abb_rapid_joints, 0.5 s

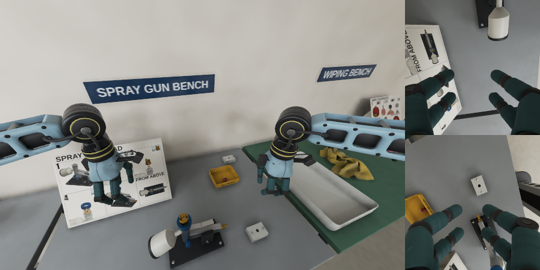R joints 134 58 -124 119 -69 84 60, 409 -230 261, 1 0 -100, -99 13 -1, 26, tips 19 -21 131, 19 21 131, -19 21 131, -19 -21 131. L joints 122 58 -108 116 -71 91 -121, 414 216 278, 0 -2 -100, -100 -7 0, 48, tips 18 32 131, 19 -32 131, -19 -32 131, -19 32 131. Torso joints 763. Base. Camera 142 -6 633, 84 -6 -54, -7 -100 0
T_ROB_R: MoveAbsJ [133.7,58.1,-124.0,118.7,-69.1,83.7,60.2], vmax, fine, tool0;
T_ROB_R: g_MoveTo 26.2;
T_ROB_R: Set_thumb [18.8,-21.2,131.3];
T_ROB_R: Set_index [18.6,21.2,131.2];
T_ROB_R: Set_middle [-18.6,20.6,130.7];
T_ROB_R: Set_ring [-18.6,-20.6,130.8];
T_ROB_L: MoveAbsJ [121.7,58.2,-107.7,116.1,-70.7,90.7,-120.6], vmax, fine, tool0;
T_ROB_L: g_MoveTo 48.4;
T_ROB_L: Set_thumb [18.4,32.2,131.2];
T_ROB_L: Set_index [18.6,-32.4,131.1];
T_ROB_L: Set_middle [-18.6,-32.4,131.0];
T_ROB_L: Set_ring [-18.6,32.3,131.0];
Set_torso [762.7];
Set_base [0.0,0.0,0.0];

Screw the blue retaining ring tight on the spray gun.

T_ROB_R: MoveAbsJ [133.7,58.0,-124.0,118.7,-69.1,83.8,60.2], vmax, fine, tool0;
T_ROB_R: g_MoveTo 26.1;
T_ROB_R: Set_thumb [18.8,-21.0,130.6];
T_ROB_R: Set_index [18.6,21.6,131.2];
T_ROB_R: Set_middle [-18.6,20.9,130.8];
T_ROB_R: Set_ring [-18.6,-21.2,130.7];
T_ROB_L: MoveAbsJ [121.9,59.6,-108.1,114.9,-71.5,92.0,-120.7], vmax, fine, tool0;
T_ROB_L: Set_index [18.6,-32.7,130.9];
T_ROB_L: Set_middle [-18.6,-32.1,131.1];
T_ROB_L: Set_ring [-18.6,32.0,131.0];
Set_base [-0.1,0.0,0.0];
